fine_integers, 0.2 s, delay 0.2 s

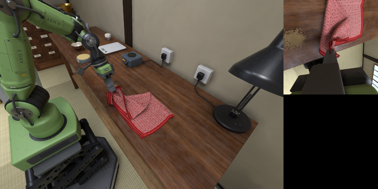R 326 -62 883, 11 -35 -93, -1 -94 35, 2. Camera 132 -516 1295, 47 56 -68, 78 -62 3
32628,-6219,88346,27762,111,1621,225

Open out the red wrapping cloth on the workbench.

32813,-69,86438,26384,3934,2070,455
